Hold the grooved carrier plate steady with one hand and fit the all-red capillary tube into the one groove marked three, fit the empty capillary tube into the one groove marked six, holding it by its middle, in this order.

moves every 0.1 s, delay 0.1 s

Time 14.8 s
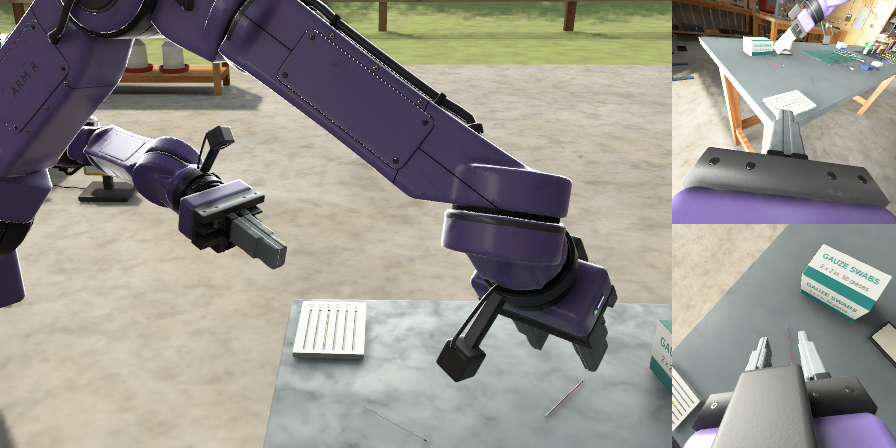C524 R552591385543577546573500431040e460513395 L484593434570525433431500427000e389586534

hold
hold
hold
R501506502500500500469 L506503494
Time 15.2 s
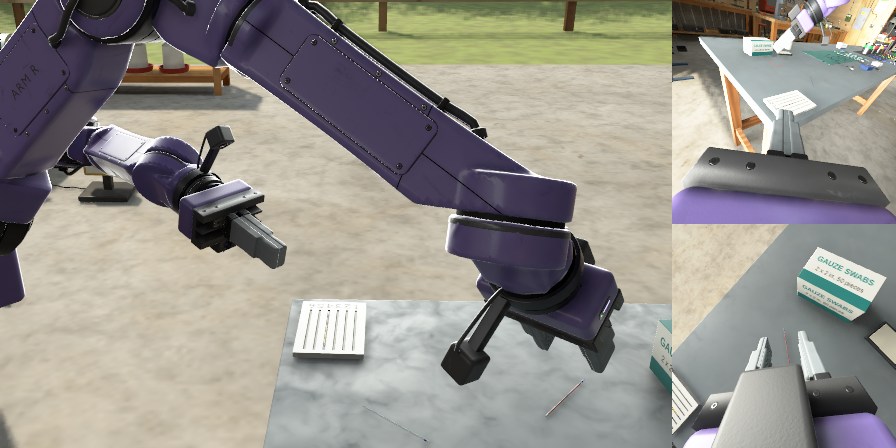C524 R553591384544577546572500431040e461513394 L484593435570525433431500427000e389586534

R502513503 L512508488
R504523505 L521513480
R505528505500501500500 L526517476
R505525505 L524515477
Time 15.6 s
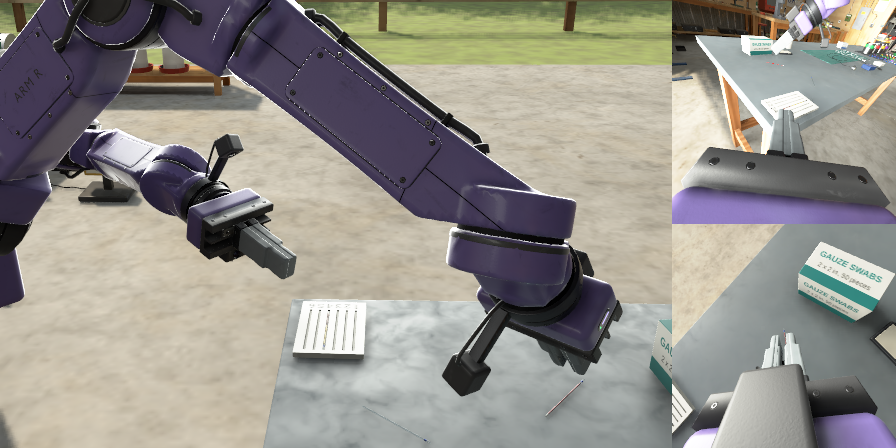C524 R554595385544577546572500431009e462515394 L488595431570525433431500428000e391586530

R503518504 L518511483
R502510502
hold
R500502501
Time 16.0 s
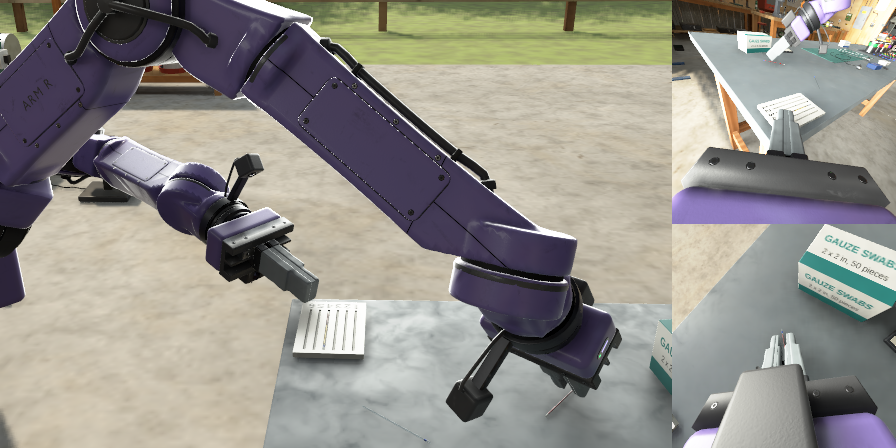C524 R555601386545577546572500430009e465518393 L493599425570525433431500428000e395585521

hold
hold
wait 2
L500501500
L500502500
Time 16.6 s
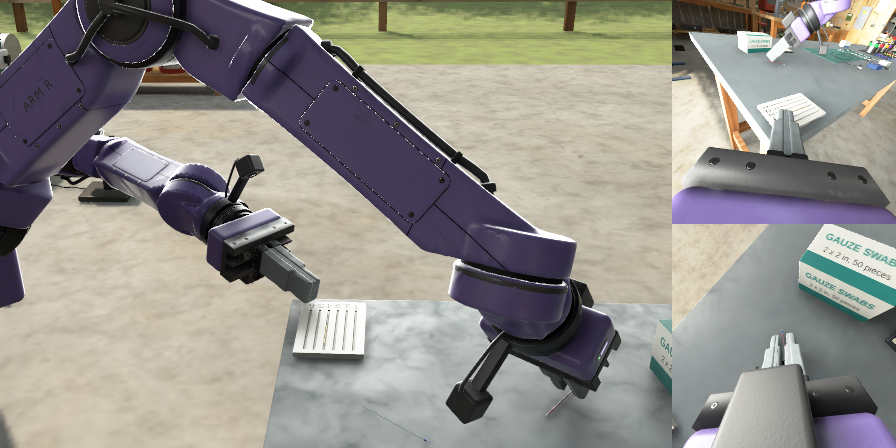C524 R555602387545577546572500430009e465518393 L493599425570525433431500427000e395585521

L500503500
L500504500
L500504500
L500504500
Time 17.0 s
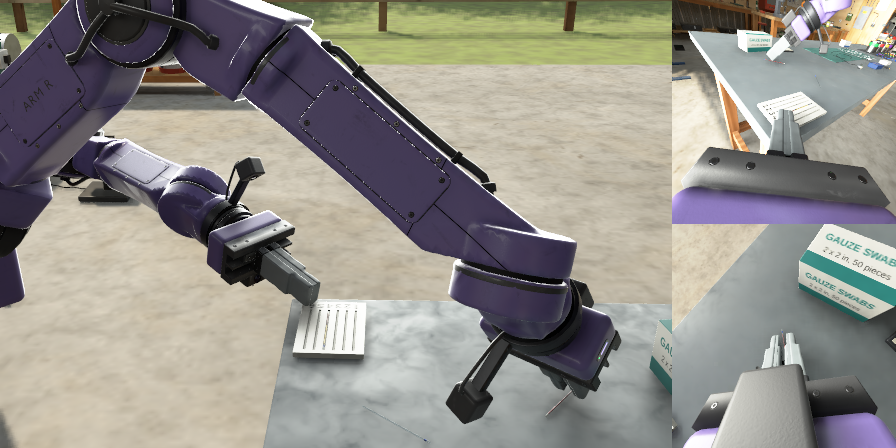C524 R555602387545577546572500430009e465518393 L493600425570524433431500428000e395585521

L500504500
L500504500500500500500
hold
hold
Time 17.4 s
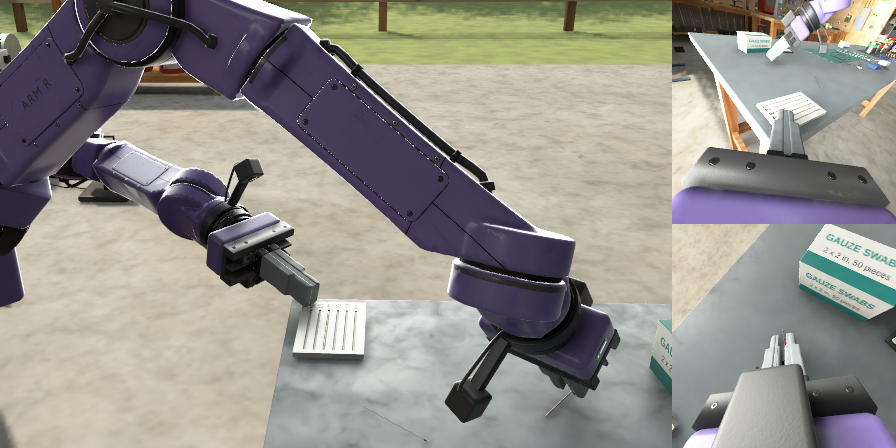C524 R555601387545577546572500430009e465518393 L493600425570523433431500428000e395586521

hold
L500505501
R500501499
R499502499 L500504501
R499503499 L501504501
R500504500
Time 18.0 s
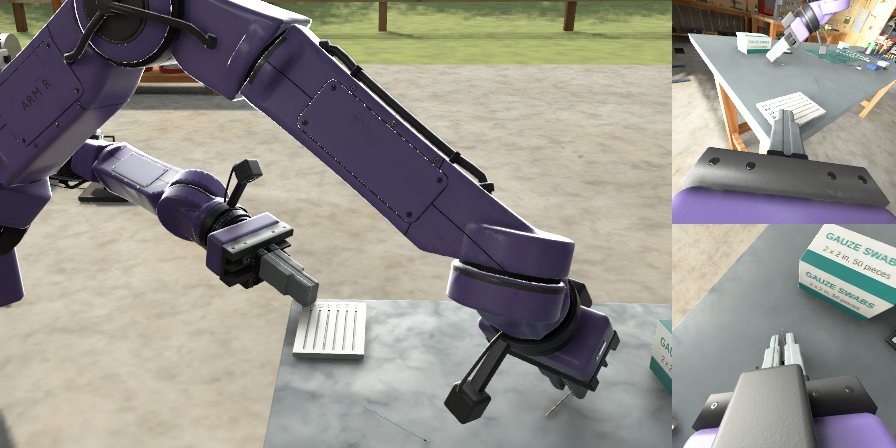C524 R555602386545577546572500430009e465518393 L493600425570523433431500428000e395586521

R501504500
R501504500
R501504500
R500504500
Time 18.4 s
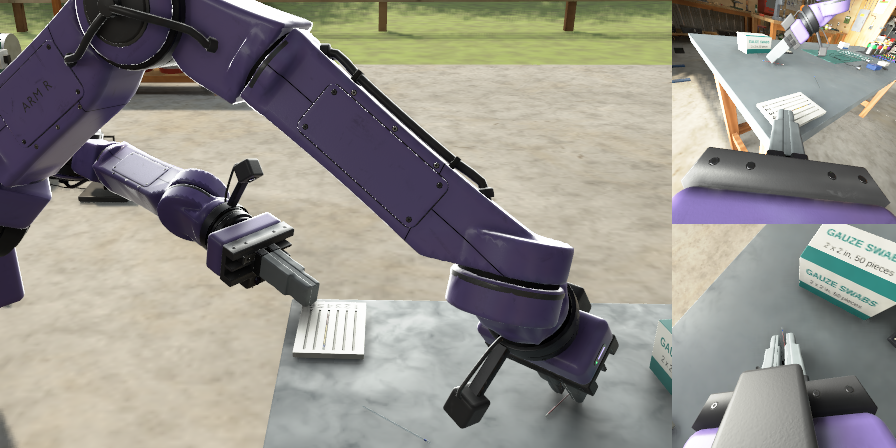C524 R555603386545577546572500430009e465518393 L493600425570523433431500428000e395586521

R501501500
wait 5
R500504500
R500507500
hold
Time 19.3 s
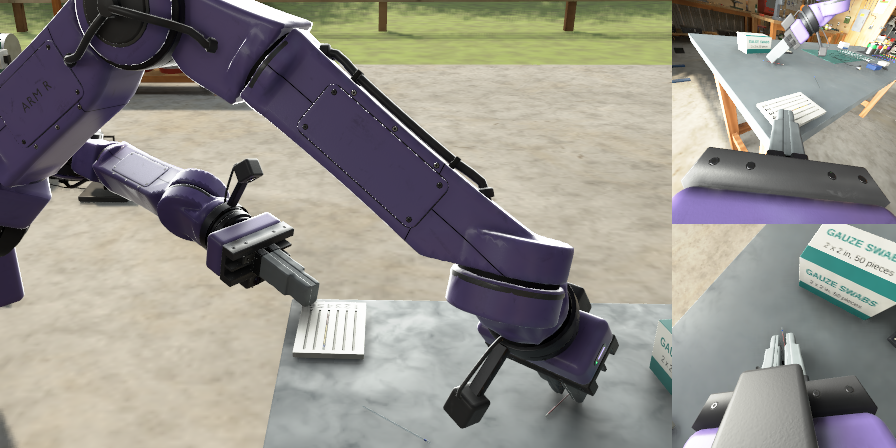C524 R555603386545577546572500430009e465518392 L493600425570523433431500428000e395586521

hold
hold
R500507500500500501497
hold
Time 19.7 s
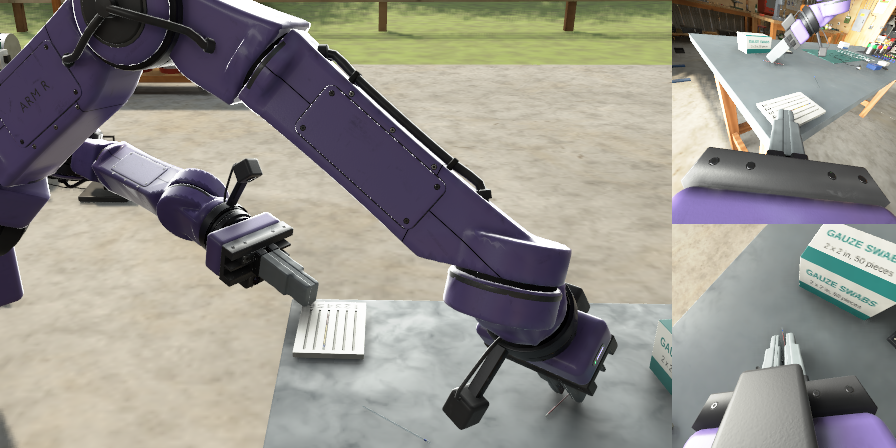C524 R554603387545576546572500430006e465518392 L493600425570523433431501428000e395586521

R503507499500500501497 L502505500
hold
R502507499
L502505500
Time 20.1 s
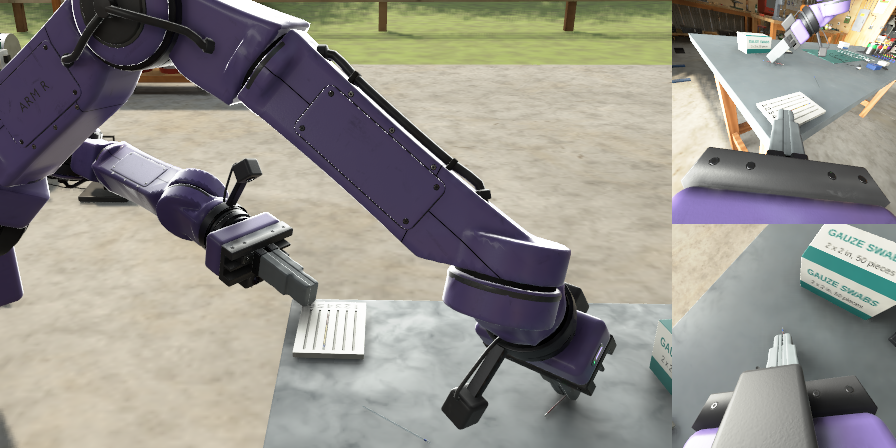C524 R554603387545576546572500430000e465518392 L493600425570523433431501428000e395586521

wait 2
R500492500
R497478501499499501500
R483469508498494501500e483478511
R465468515498487501500e479474520
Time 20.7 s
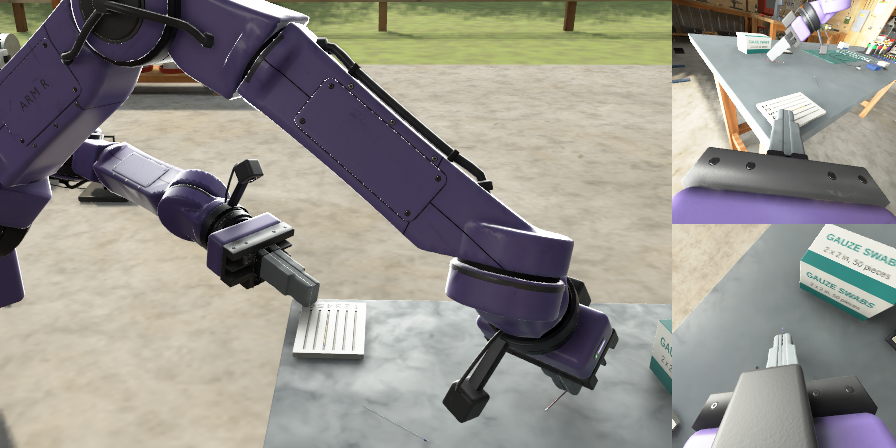C524 R554600386544577546572500431000e464517392 L493600425570523433431500428000e395586521

R450478522497482502500e479474527 L500504501
R443489525498479502500e481478531 L500503501
R440497526498477502500e483481533
R438500527499476502500e483484530 L501504501
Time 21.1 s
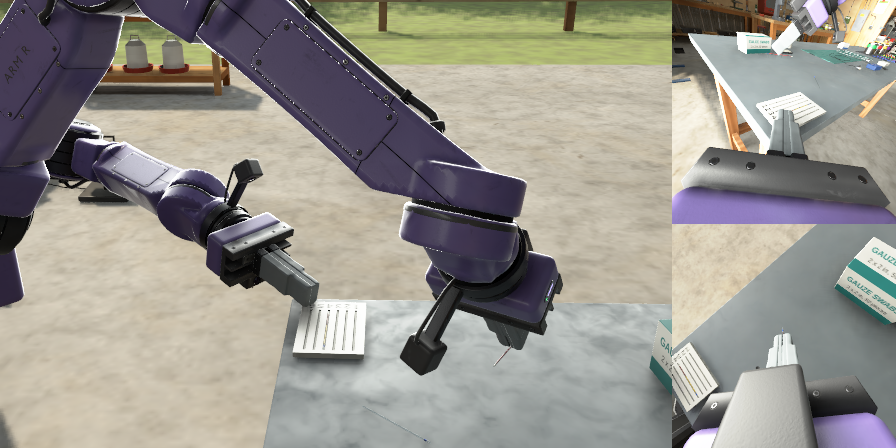C524 R537593394533579552585499447000e456507402 L493600425570523433431500428000e395586521

R437500527500476501500e483487531
R437500527501476501500e482488528
R437501527502476501500e484491530
R438503527503476501500e484491525
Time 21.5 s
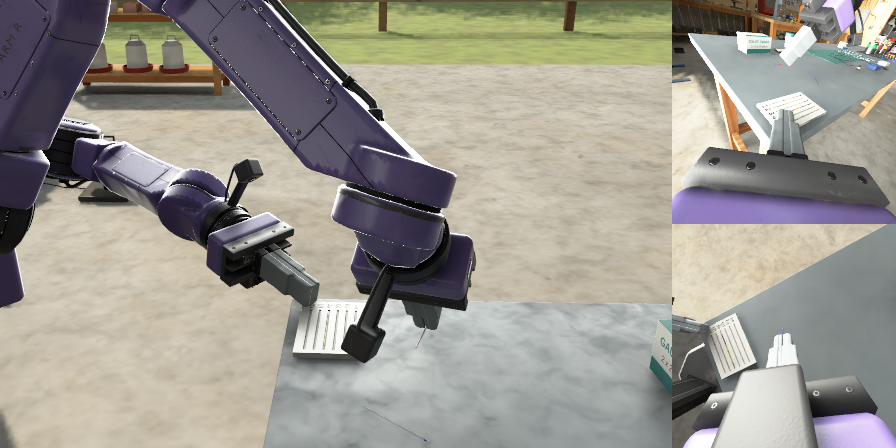C524 R517592403519579559595500470000e450503412 L493600425570523433431500428000e395586521

R443510530503478500500e487494521
R451518532504481500500e491496516
R467521528503487500500
R482521521
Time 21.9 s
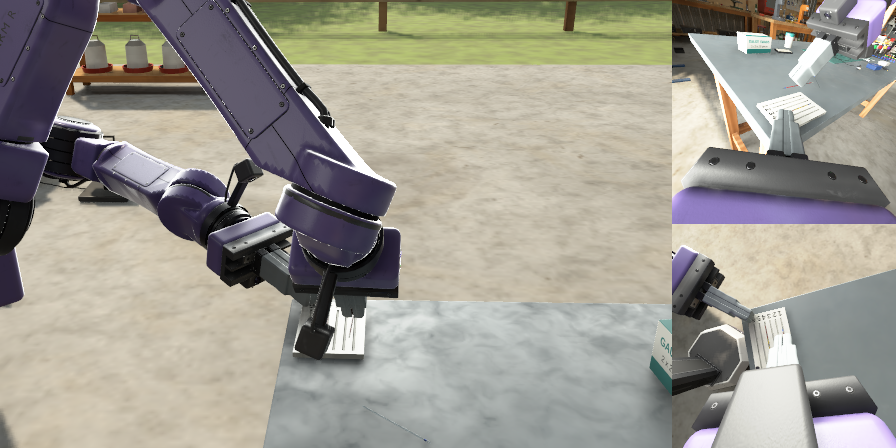C524 R502595411507577563599500489000e447502417 L493600425570523433431500428000e395586521

R493515512
R498509506
hold
hold
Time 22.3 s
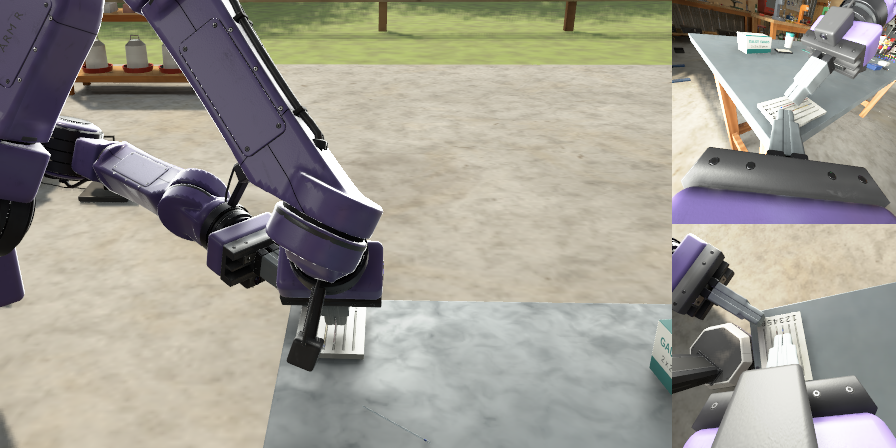C524 R500600415504576564600500493000e448502419 L493600425570523433431500428000e395586521

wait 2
R500502501
R500503502
R500504502
R501504501
